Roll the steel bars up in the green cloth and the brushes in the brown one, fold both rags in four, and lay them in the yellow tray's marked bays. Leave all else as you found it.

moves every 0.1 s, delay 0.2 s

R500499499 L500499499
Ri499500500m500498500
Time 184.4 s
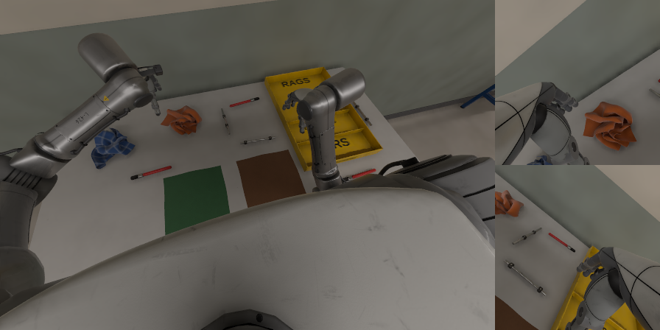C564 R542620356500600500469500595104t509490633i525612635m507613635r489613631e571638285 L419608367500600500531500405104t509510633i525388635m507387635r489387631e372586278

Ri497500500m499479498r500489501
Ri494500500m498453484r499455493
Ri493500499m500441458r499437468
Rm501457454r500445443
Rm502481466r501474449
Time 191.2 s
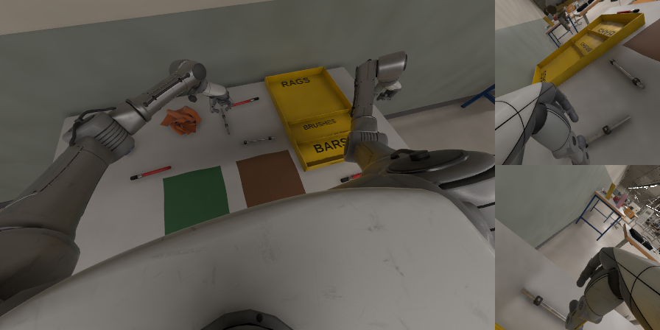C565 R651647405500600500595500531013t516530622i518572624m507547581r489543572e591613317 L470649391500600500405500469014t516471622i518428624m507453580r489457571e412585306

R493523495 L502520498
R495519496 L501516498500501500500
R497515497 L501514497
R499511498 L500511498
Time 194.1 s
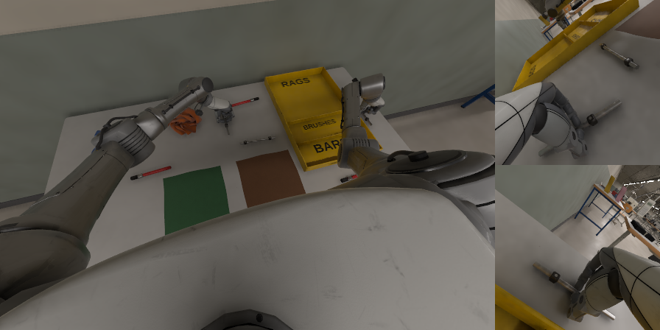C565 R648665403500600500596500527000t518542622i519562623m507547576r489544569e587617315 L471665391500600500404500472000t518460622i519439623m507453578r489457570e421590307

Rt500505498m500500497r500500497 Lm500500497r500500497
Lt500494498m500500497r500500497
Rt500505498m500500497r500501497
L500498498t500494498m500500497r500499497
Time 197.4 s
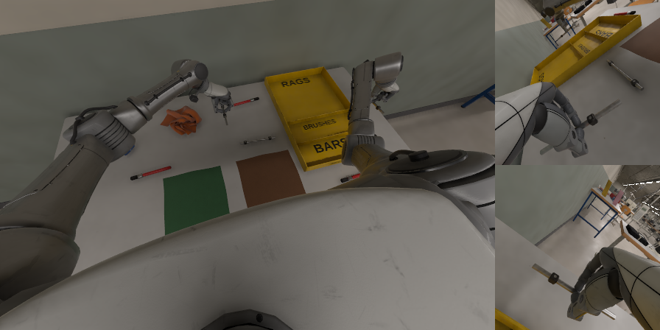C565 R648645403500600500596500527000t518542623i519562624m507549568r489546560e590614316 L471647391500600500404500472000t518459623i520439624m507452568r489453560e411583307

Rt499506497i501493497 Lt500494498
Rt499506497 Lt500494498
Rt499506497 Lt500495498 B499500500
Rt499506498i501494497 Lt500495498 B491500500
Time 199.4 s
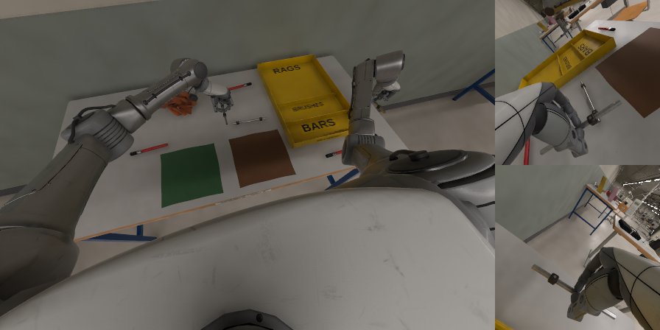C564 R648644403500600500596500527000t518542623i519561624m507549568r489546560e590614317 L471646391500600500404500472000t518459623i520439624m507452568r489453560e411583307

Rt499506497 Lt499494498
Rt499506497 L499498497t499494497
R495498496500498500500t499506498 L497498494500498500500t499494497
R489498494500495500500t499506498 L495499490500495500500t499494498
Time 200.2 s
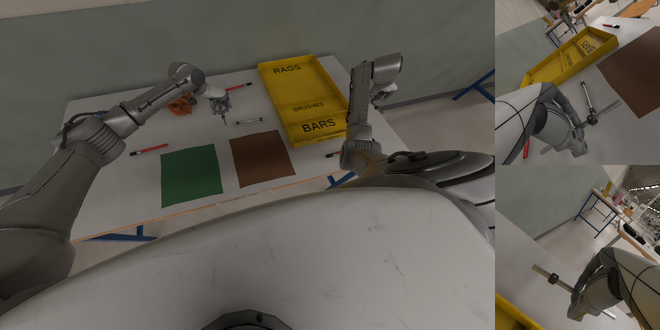C565 R642644400500600500593500538000t518542623i519561624m507549568r489546560e588619311 L468646385499600500408499461000t518459623i520439624m507452568r489453560e402585301

R470497485500486500500t499506498 L489500474500487499500t499494498
R470497486500486501500t499506498 L488500474500486500500t499494498
R470498486500486501500t499506497 L488499474500486500500t499494498
R470498486500486500500t498506497 L488499474500486500500t499494498
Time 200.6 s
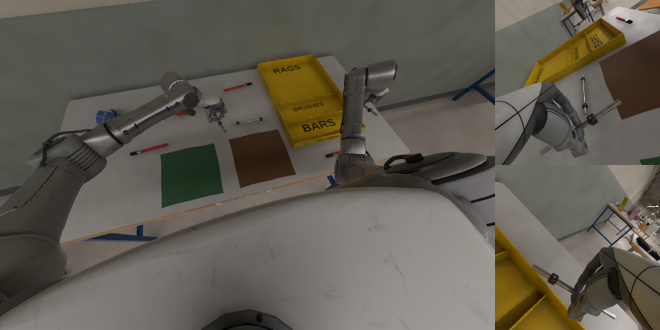C565 R630643395500600500583500555000t518542623i519561624m507549568r489546560e585627302 L464646375500600500417500444000t518459623i520439624m507452568r489453560e390591292

R470497486500485500500t498506497 L488499474500486500500t499494498
R471497486500485501500t498506498e499508483 L488500474500486500500t499494498
R470498485499486501500t498506498e499508483 L488500475500486500500t499494498
R470497486499486501500t498506498 L489500475500487500500t499494497
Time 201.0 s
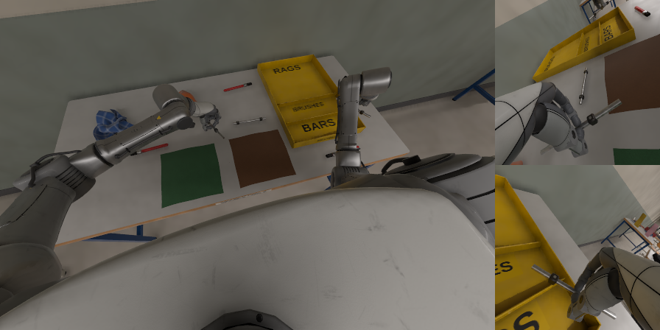C564 R617643390500600501570499572000t518542622i519561623m507549568r489546560e584632294 L459646365500600500431500428000t518459623i520439624m507452568r489453560e383597280

R470497486500486500500t498506498 L488499474500487500500t499494497
R470497486500486500500t498506498 L488499474500486500500t499494498
R470497486500485501500t498506498 L488500474499486500500t499495498
R470497486500485501500t498506497 L489500474499486500500t499495498
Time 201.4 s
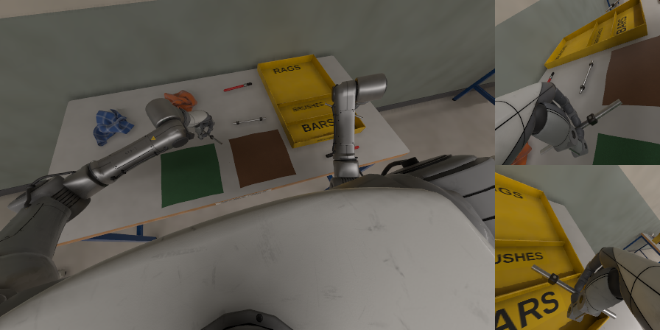C564 R605642384501600500554499584000t518542623i519561623m507549568r489546560e582635287 L454646355500600501447501415000t518459622i520439624m507452568r489453560e379604269

R470498486500486501500t498506497 L489500474500486500500t499495498
R470498486499486501500t498506497 L489500474500486500500t499494498
R470498486500486500500t498506498 L489502473500487501500t499494498e498510478
R469499485500486500500t498506498 L491504472499487501500t499494498
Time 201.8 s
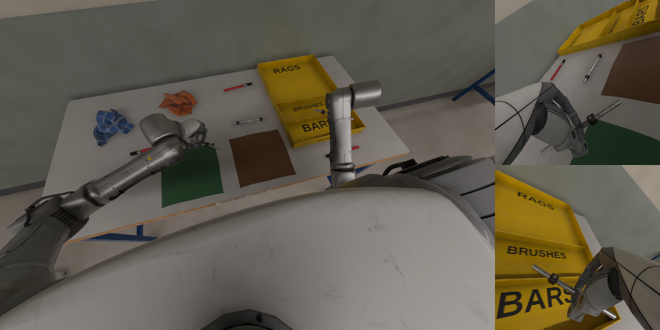C564 R593642379500600500535500594000t518542622i519561623m507549568r489546560e581637281 L450646344501600501466501406000t518459622i520439624m507452568r489453560e378610258

R468500484500486501500t498506498 L492506470499487501500t499494498
R468500484499486501500t498506498 L493507469499486500500t499494498
R468501484499486501500t498506498 L494507469500486500500t499494498
R468501485500486501500t498506498 L494507469500487501500t499494498
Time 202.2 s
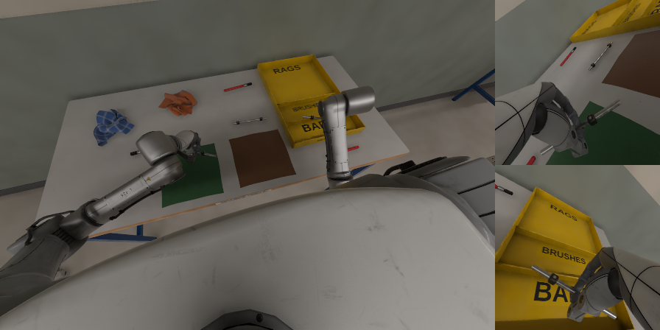C564 R579642373501600500516500599000t518542623i519561623m507549568r489546560e580639275 L446649332501600500485500401000t518459623i520439624m507452568r489453560e378616247

R468502484500486500500t498506498 L494508469499487501500t499494498
R468502484500486500500t498506498 L494508470499487501500t499494498
R468501484500487501500t498506497 L494508470499487501500t499494498
R468501485499487501500t498506497 L495508470500487501500t499494497e508510473
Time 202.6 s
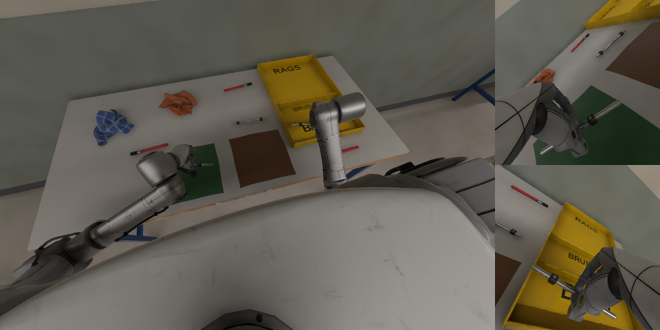C564 R566643366501600501495499600000t518542623i519561623m507549568r489546560e579640270 L443652320501600500505500400000t518459623i520439624m507452568r489453560e382622235

R470501486499488501500t498506497 L496508473500489500500t499494497
R472502487500490501500t498506498 L496509478499491500500t499494498
R475502488500494501500t498506498 L497510485499494500500t499495498
R478502491500497500500t498506498 L499509492500497501500t499495498
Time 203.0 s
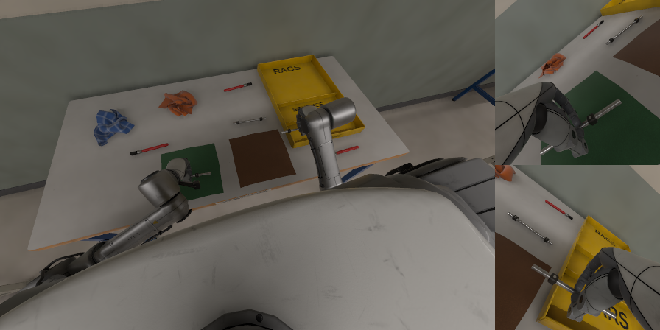C564 R553644361500600500479500598000t518542622i519561623m507549568r489546560e577641266 L441655309501600500521500402000t518459622i520439624m507452568r489453560e385626224

R483501494t498506498 L500507497500499501500t499495498
R488501496500499501500t498506498 L500505499t499494498
R494500497t498506498 L500503499t499494498
Rt498506498 Lt499494498
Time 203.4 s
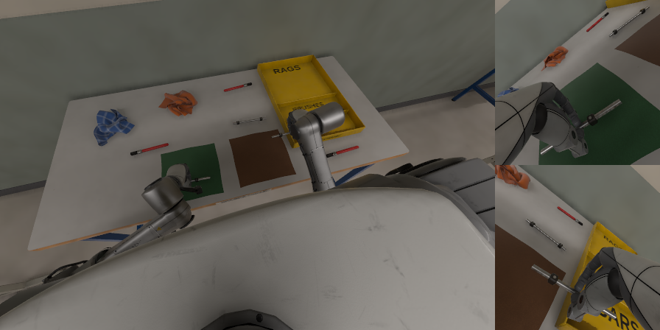C564 R546645358500600500476500597000t518542623i519561623m507549568r489546560e573642265 L441659307500600500524500403000t518459622i520439624m507452568r489453560e386627221

Rt498506497 Lt499494498
Rt498506497 Lt499494498
Rt498506497 Lt499494498
Rt498506498 Lt499495498
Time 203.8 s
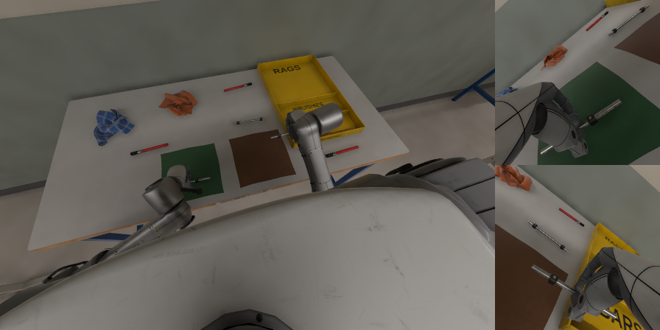C564 R545645358500600500475500597000t518542622i519561623m507549568r489546560e573642264 L441659307500600500524500403000t518459623i520439624m507452568r489453560e386627220

R501499499t497506498 Lt499495498
R502500499t497506498 L501499500t499494498
Rt497506498 Lt499494498
Rt497506498 Lt499494498
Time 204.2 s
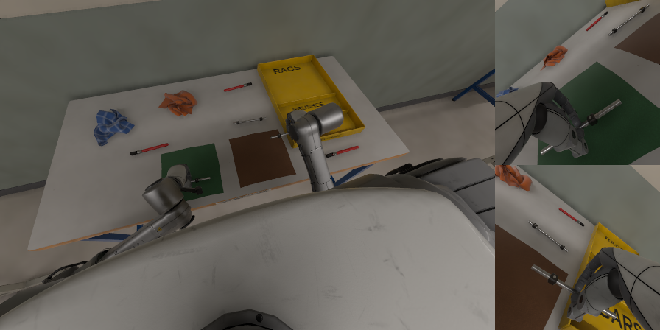C564 R545645358500600500475500597000t518542623i519561623m507549568r489546560e573642264 L441659307500600500524500403000t518459623i520439624m507452568r489453560e386627221

Rt497506498 Lt499495498
Rt497506497 Lt499495498
Rt497506497 Lt499494498
Rt497506497 L500500499500499500500t499494498
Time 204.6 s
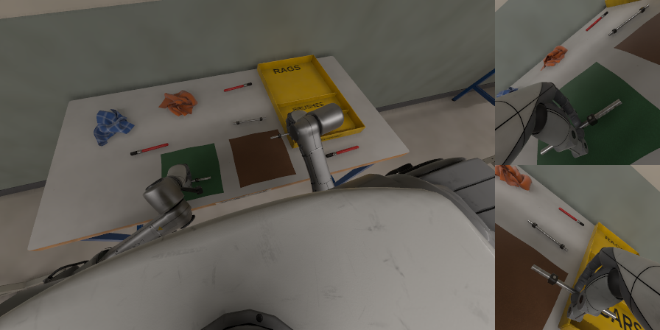C564 R546646358500600500475500597000t518542623i519561623m507549568r489546560e573642264 L441659308500600500524500403000t518459623i520439624m507452568r489453560e386627221

Rt497506498 L500502499t498494498
Rt497506498 L500504499t498494497
Rt497506498 L500505499t498494497
Rt497506498 L500506499t498494498
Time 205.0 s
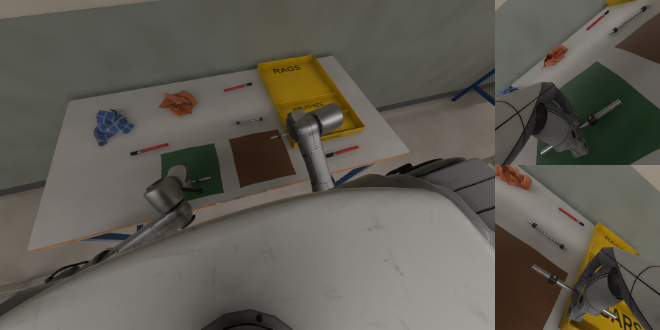C564 R546646358500600500475500597000t518542623i519561623m507549568r489546560e573642264 L441660308500600500525500403000t518459623i520439624m507452568r489453560e387627220

Rt497506498 L500506499500499500500t498495498
Rt497506498 L500506499t498495498
Rt497506497 L499504499t498495498
Rt497506497 L499503498t498494498
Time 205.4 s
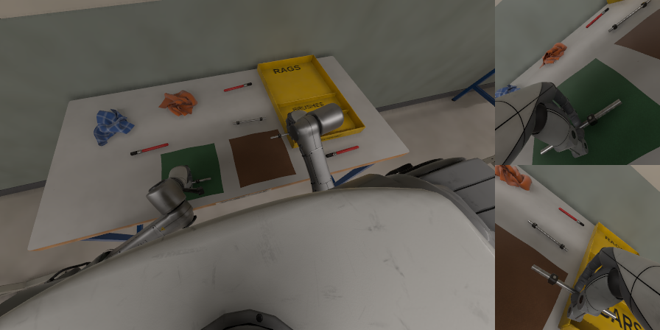C564 R546646358500600500475500597000t518542623i519561623m507549568r489546560e573642264 L440663308500600500526500403000t518459622i520439624m507452568r489453560e387627219

Rt497506497 L500501499t498494498
Rt497506498 Lt498494498
Rt497506498 Lt498494498
Rt497506498 L500499499t498494498
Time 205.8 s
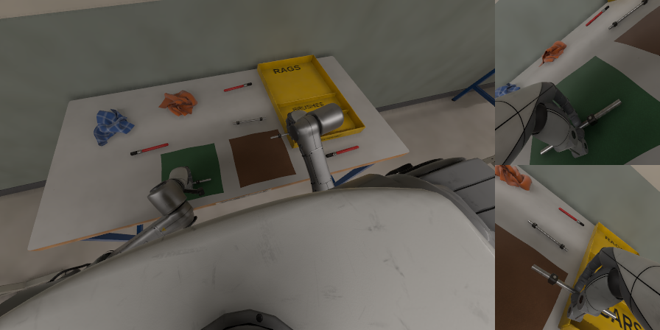C564 R546646358500600500475500597000t518542622i519561623m507549568r489546560e573642264 L440664308500600500526500403000t518459623i520439624m507452568r489453560e387627219

Rt497506498 Lt498494498
Rt497506498 Lt499497499i500503499
Rt497506497 Lt500499500i500501500
Rt497506497 Lt500501500i500499500
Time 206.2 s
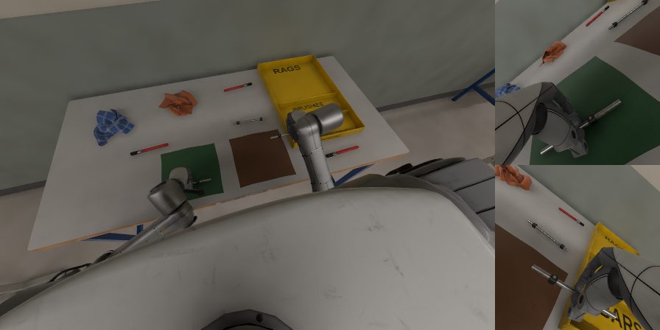C564 R546646358500600500475500597000t518542623i519561623m507549568r489546560e573642264 L440664307500600500526500403000t518459623i519439624m507452568r489453560e387627219

Rt497506497
Rt497506498 Lt500501500i500499500
Rt497506498 Lt500501500i500498500
Rt497506498 Lt499505500i499495500
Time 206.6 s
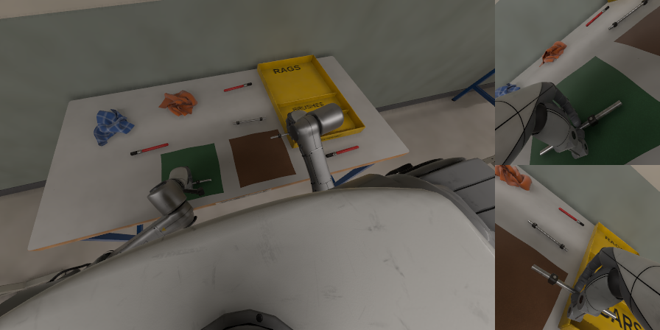C564 R546646358500600500475500597000t518542622i519561623m507549568r489546560e573642264 L440664307500600500526500403000t518460623i519438624m507452568r489453560e387627219

Rt497506498 Lt499508499i499492499m500501505r500502505
Rt497506498 Lt499509499i499492499m500500506r500503507
Rt497506498 Lm500500506r500503508
Rt497506497 Li499498500m500500507r500501506
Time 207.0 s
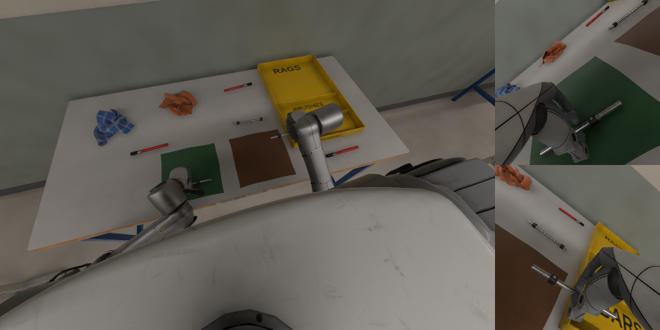C564 R546646358500600500475500597000t518542623i519561623m507549568r489546560e573642264 L440664307500600500526500403010t517467622i518430623m507453572r489455564e387627219

Rt497506497 Lr500501504
Rt497506497 Lm500501504
Rt497506498 Lm500500502r500500502
Rt497506498 Lr500500501
